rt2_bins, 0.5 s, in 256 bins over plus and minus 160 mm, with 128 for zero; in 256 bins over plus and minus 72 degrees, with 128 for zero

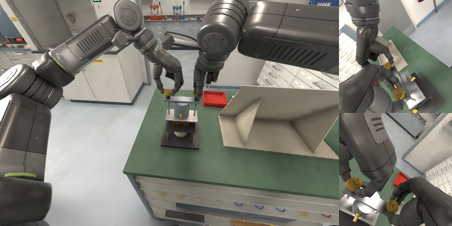R 491 49 235, 0 1 -100, 99 13 0, 20, tips 13 28 124, 24 64 125, 6 62 124, -10 41 57, -22 41 51. L 474 149 237, 0 1 -100, -12 99 1, 20, tips 15 -27 124, 24 -63 126, 6 -61 126, -10 -42 57, -22 -41 52. Base. Head 18 37. Camera 118 26 464, 71 24 -66, 30 -95 -3

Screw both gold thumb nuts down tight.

0 128 128 128 128 128 109 241 128 128 128 128 128 128 128 128 128 128 129 127 128 128 128 128 128 128 128 128 108 241 128 128 128 128 128 128 128 128 128 128 127 127 128 127 127 128 128 128 128 128
